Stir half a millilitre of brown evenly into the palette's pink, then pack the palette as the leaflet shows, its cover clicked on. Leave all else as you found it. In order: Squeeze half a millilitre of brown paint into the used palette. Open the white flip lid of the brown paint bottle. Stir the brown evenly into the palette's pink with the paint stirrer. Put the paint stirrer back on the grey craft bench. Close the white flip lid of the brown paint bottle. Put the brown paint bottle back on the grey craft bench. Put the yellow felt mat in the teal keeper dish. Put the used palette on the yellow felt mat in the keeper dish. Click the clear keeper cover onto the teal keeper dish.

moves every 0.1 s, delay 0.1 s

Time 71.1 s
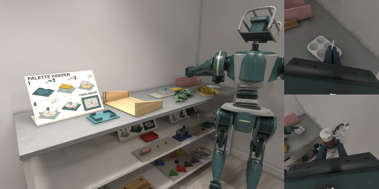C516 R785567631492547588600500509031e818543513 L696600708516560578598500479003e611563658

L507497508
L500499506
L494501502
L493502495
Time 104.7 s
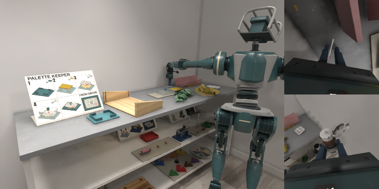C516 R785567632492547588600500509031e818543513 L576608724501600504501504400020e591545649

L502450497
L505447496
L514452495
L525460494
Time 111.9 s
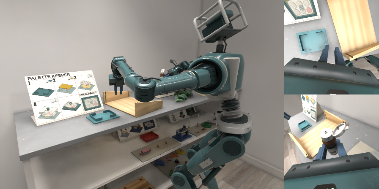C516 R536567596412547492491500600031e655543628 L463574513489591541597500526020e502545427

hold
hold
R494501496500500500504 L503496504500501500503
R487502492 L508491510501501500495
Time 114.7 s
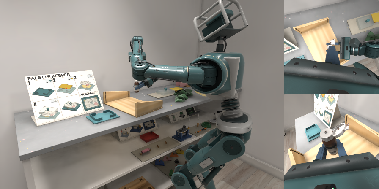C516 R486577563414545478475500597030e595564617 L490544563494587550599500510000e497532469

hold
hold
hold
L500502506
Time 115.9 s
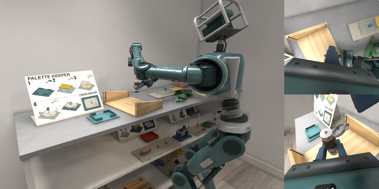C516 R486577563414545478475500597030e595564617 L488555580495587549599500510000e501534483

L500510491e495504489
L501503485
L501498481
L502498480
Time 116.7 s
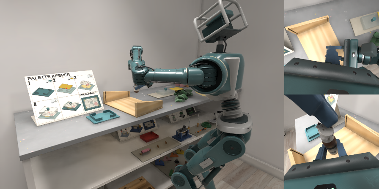C516 R486577563413545478475500597030e595565617 L488558568494586550599501511000e498538472

L501508495
L500507498
L500508499
R500497501499500501500 L500507499
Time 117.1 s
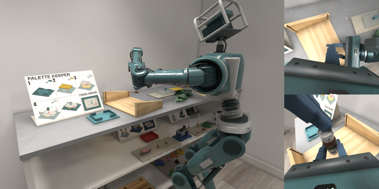C516 R486578563414546478475499597030e595565617 L489561566494586550599501510000e497540469

hold
hold
L500499495
L501492492
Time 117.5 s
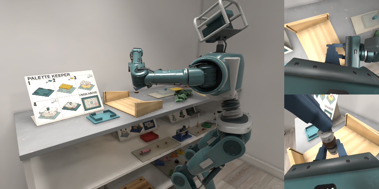C516 R486578563414545477475500597030e595565617 L489561566494586551599501510000e497541468

L501483488
R501501500 L501477486
L501481490
L501490495
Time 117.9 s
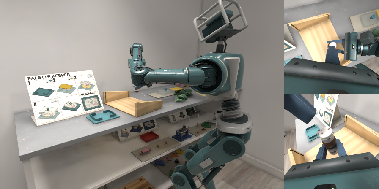C516 R486577563413544477475500597030e595565617 L489554561494586550599500511000e496538466

hold
hold
hold
R499501507500502499500 L499502494500498499507
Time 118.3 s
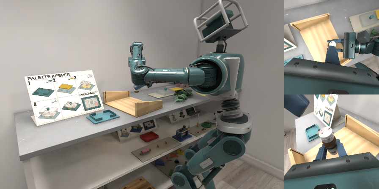C516 R486577563413545477475500597030e595565617 L489552560494587550599500510000e496537465

R498501516500505499500 L498505485499495499518
R497502530500509498500 L497510473498491499500e498501475
R496504542500513497500 L496514463497487499529
R495505553500517497500 L495516453497484498500
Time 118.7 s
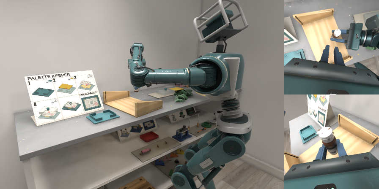C516 R485578573413547486484501599030e597564618 L488555552491588547598499520021e496537459

R494505559500520497500 L494519447497482498528
R494506560500520497500 L494520446497482498500
R495505562501520498500 L494520445497481499528
R496505561501520499500 L494519446497481499500
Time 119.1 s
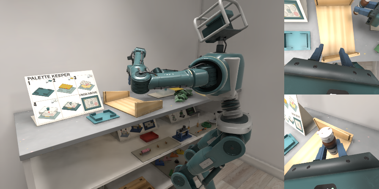C516 R482580598414551510512501599030e599564620 L486563529481590540589498546057e497541440

R496505561501520500500 L494519446498481499524
R495505561501520500500 L495518450498482500500
R495504559501520500500 L495515457499485500511
R496506558501519501500 L497511469499490500500
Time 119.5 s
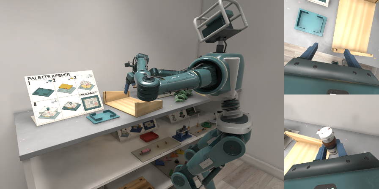C516 R480582624422551535541500591030e597563619 L484571507471590531573500568090e505543420

R497510557501518502500 L498507481499494500500
R496517552501514501500 L499503492499497500500
R496525546501510501500
R497531534501505501500
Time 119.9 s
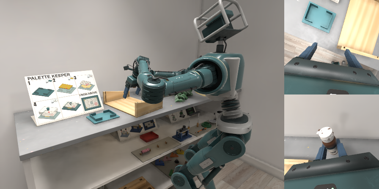C516 R478588648432550553562500579030e592563616 L483573500468591528567500574091e509543412

R498535523
R499530511501500500500
R500524505
R499515501
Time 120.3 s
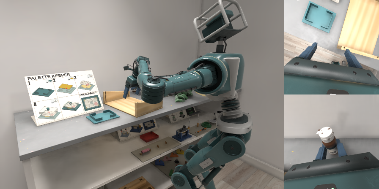C516 R477601657433549556564500577030e588566612 L483574500469591528567500574091e509543413

R500509500
R500505499
R500506499
hold
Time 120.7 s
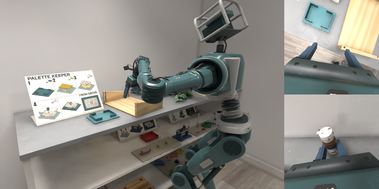C516 R477603658433548556564500577030e587567610 L483573500469591528567500574091e509543413

hold
hold
hold
hold
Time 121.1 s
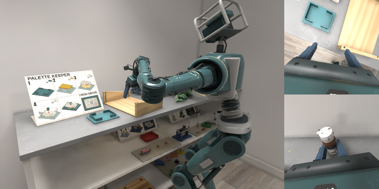C516 R477603658433548556564500577030e587567610 L483573500469591528567500574091e509543413

L499501501
hold
hold
L499500500
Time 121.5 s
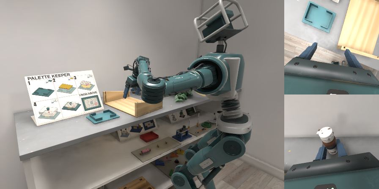C516 R477603658433548556564500577030e587567610 L483574500469591528567500574091e509543413

R500506499499500499535
hold
hold
hold
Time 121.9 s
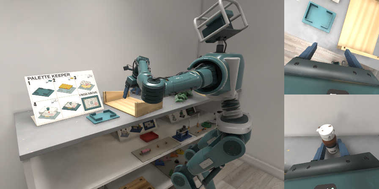C516 R477605658433549556564500577043e587568610 L483574500469591528567500574091e509543413

hold
hold
hold
hold
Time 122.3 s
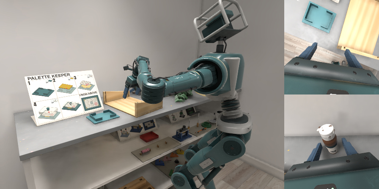C516 R477605658433549556564500577065e587568610 L483574500469591528567500574091e509543413

R504496497
R509491493
R516483487500500500505
R522474482500500500504
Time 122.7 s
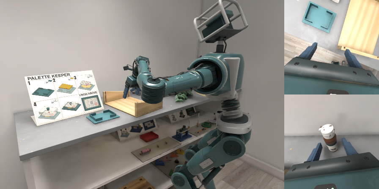C516 R480602655433549556564500577065e590568612 L483574500469591528567500574091e509543413

R525466479
R526463479e526496515
R524465482
R522471485
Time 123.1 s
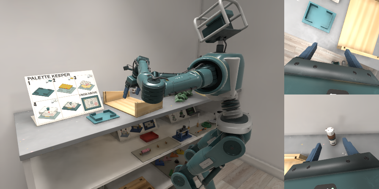C516 R491588646433549556564500577069e602567620 L483574500469591528567500574091e509543413

R521479486496502502500
R521486487491505504500
R522492487484509507500
R523495486477512510500
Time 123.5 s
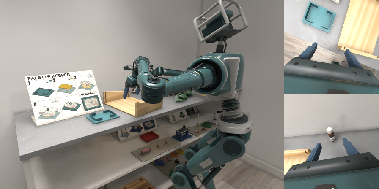C516 R500580640433551554567510573069e609565623 L483574500469591528567500574091e509543413

R523496486472516511500
R523497485469519512500
R523498485468521512500
R524498485468521511500
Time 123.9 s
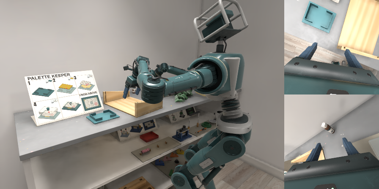C516 R510578634436562546577547543069e615568624 L483574500469591528567500574091e509543413

R524497484467523510500
R524497485468524509500
R524497484469525507500
R524498484469526506500
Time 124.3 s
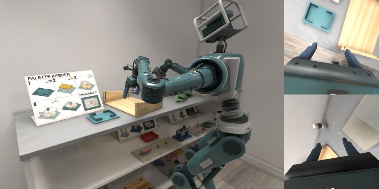C516 R521577627440572534574566488069e619571623 L483574500469591528567500574091e509543413

R523497484470526505500
R524497484470528504500
R524497485471529502500e502506497
R524497485472529501500e509494505
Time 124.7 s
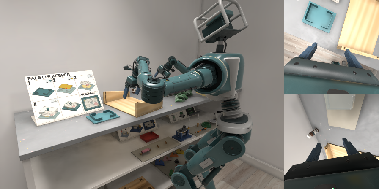C516 R531576620446581522554553435069e621576621 L483574500469591528567500574091e509543413

R524496485473529500500e516481512
R524496484474530499500e520476514
R522496485477528498500e518478512
R519497488480525498500e515485508
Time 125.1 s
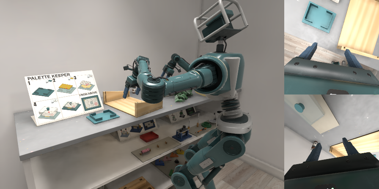C516 R542574614454588510518520404069e627570624 L483574500469591528567500574091e509543413

R514498491485518498500e509493503
R508498495490511499500e507494502
R504500498495505499500e504495502
hold
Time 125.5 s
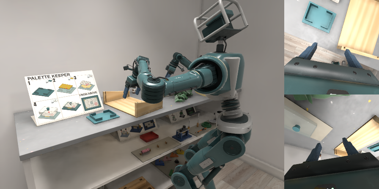C516 R547573611457590503495500400069e631565627 L483574500469591528567500574091e509543413

hold
hold
R503501505501499500505
R507502513501498499507
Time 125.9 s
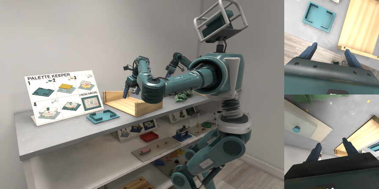C516 R548574611458591502495500400070e632565627 L483574500469591528567500574091e509543413

R514505524502495496500
R521508534503492493507
R526509543503489491500
R529510547503486490506
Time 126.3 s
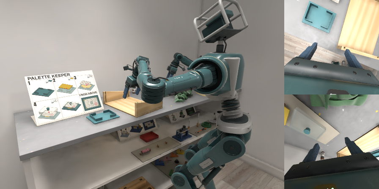C516 R554576622464593502504504400083e639561628 L483574500469591528567500574091e509543413

R530510549504485489500
R530510549504485489506
R530510549503484488500
R531511549502484488507
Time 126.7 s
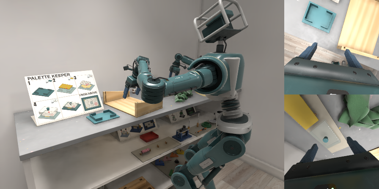C516 R567581644479598500527506404096e647556628 L483574500469591528567500574091e509543413

R530512548502484489500
R529516547502485489505
R525520541501487491500
R521524534500490493500
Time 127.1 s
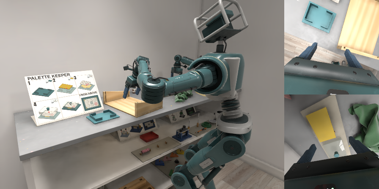C516 R579587664494600500548502413108e646554629 L483574500469591528567500574091e509543413

R514523524501494495500
R507518514501497498500
R503511506
R501504502
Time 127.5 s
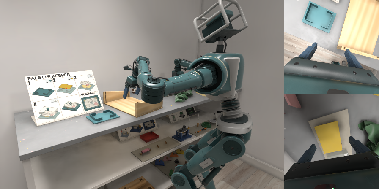C516 R585595673500600499555500417108e644555629 L483574500469591528567500574091e509543413

hold
R499500500
hold
hold
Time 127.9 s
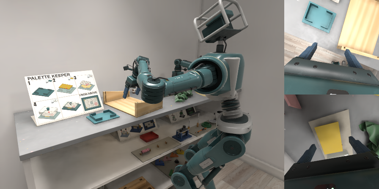C516 R585596674500600500555500417108e644555629 L483574500469591528567500574091e509543413

hold
R498504500
R496509500500500500497
R495515500500500499507
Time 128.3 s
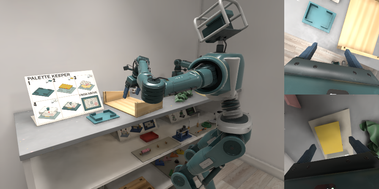C516 R584597673499600500555500417107e644555629 L483574500469591528567500574091e509543413

R496519501500500499496
R497519501500500500500
R499515500
R500509500
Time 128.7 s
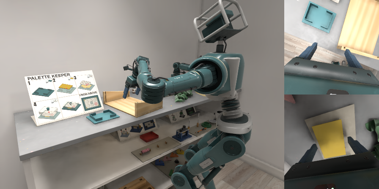C516 R583604674500600500555500417101e642558628 L483574500469591528567500574091e509543413

R500504500
hold
hold
hold
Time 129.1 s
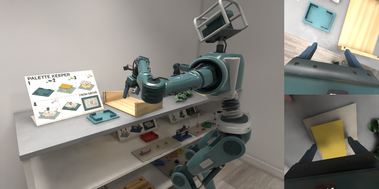C516 R583606674500600500555500417101e642559628 L483574500469591528567500574091e509543413

R500500500500500500493
hold
R500500500500500500493
R500500500500500500493
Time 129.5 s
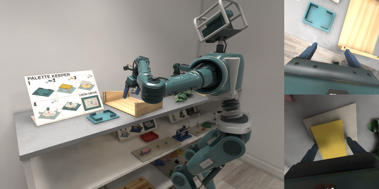C516 R583606674500600500555500417090e642559628 L483574500469591528567500574091e509543413

R500500500500500500493
R500500500500500500493
hold
R500500500500500500493
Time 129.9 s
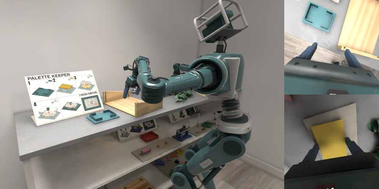C516 R583606674500600500555500417086e642559628 L483574500469591528567500574091e509543413

R500500500500500500504
hold
hold
hold
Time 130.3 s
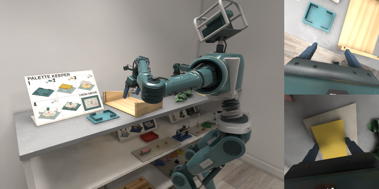C516 R583606674500600500555500417086e642559628 L483574500469591528567500574091e509543413

hold
R499493499
R498485498
R495473495
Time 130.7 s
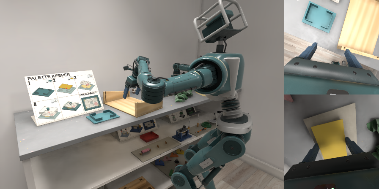C516 R582604673500600500555500417086e642559628 L483574500469591528567500574091e509543413

R490464491
R483460485
R476463478500498500500e485487505
R468472471500496500500e484484505
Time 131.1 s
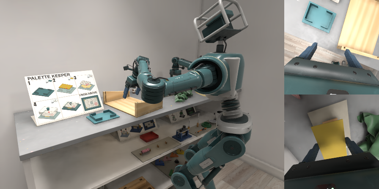C516 R577589668500600500556500417086e639556629 L483574500469591528567500574091e509543413

R463481466500495500500e482485504
R460489463500494500500e477488503
R459494462499494501500e476492501
R458496461499494501500e471492500
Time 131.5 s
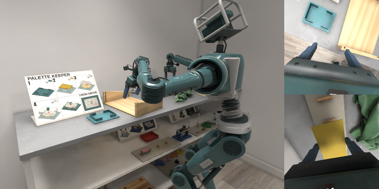C516 R561581653500600501562500422086e631550631 L483574500469591528567500574091e509543413

R458496461500493500500e469493498
R458496461500493500500e466489497
R459496462499494501500e465491495 Le501497498
R461496465499494501500e464495492
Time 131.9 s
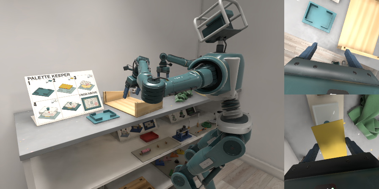C516 R543580636501600500570500428086e617546630 L483574500469591528567500574091e509543413

R465497468500494500500e467493491
R475498476500496500500e476491493
R483498484500498501500e485494495
R492499493500499501500e494497498
